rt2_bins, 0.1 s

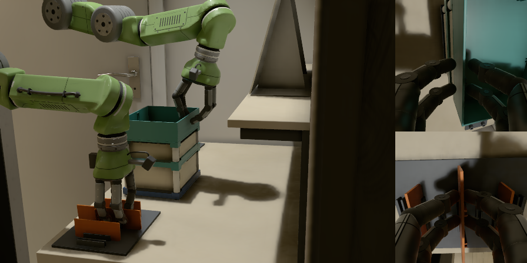R 412 -213 35, 0 0 -100, -3 -100 0, 1, tips 18 -8 147, 18 9 147, -18 9 147, -18 -9 147. L 504 69 192, -28 1 -96, -96 8 28, 13, tips 19 15 146, 18 -14 146, -18 -14 146, -18 14 146. Base. Camera 794 -1053 447, -23 94 -25, 97 23 -2

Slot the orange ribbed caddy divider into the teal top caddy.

0 128 128 128 128 128 128 255 127 130 127 128 129 127 128 130 127 128 126 127 129 130 134 129 126 128 224 128 128 128 128 128 128 128 128 128 128 128 128 128 128 128
